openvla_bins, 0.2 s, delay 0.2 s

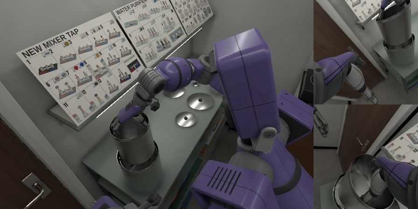R -83 104 700, 17 76 63, -98 19 4, 96, tips 12 -3 123, 21 118 116, 4 111 120, -11 113 117. L -106 311 498, 12 75 65, 78 34 -53, 96, tips 15 12 123, 21 -106 124, 4 -106 125, -13 -107 122. Base. Camera 847, -11 -75 -65

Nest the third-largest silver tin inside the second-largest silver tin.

128 130 130 128 128 128 255 128 128 128 128 128 128 128 128 128 128 128 128 128 128 128 128 128 128 255 128 128 128 128 128 128 128 128 128 128 128 128 128 128 128
